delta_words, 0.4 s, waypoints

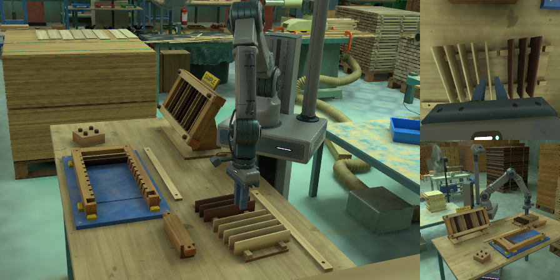R 117 664 1260, 0 100 2, -44 -1 90, 20. Base. Camera 754, 1 35 94, 100 -4 0

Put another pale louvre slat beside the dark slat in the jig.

R right 2 down 45 tipnear 1
